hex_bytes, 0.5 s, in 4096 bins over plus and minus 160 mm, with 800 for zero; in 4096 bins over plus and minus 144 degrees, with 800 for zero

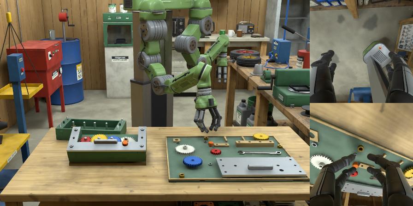R 237 570 1386, 12 96 -25, 91 0 42, 28, tips 19 -22 146, 18 22 147, -18 22 146, -18 -22 147. L 448 555 2240, 0 100 0, -6 0 -100, 126, tips 18 74 147, 18 -74 147, -18 -74 147, -18 74 147. Base. Camera 1498, 0 31 95, 100 0 0

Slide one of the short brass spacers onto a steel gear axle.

8457FB8DD800800800C77800800800800800800800800800800800800800800800800800800000800800800800800800800800800800800800800800800
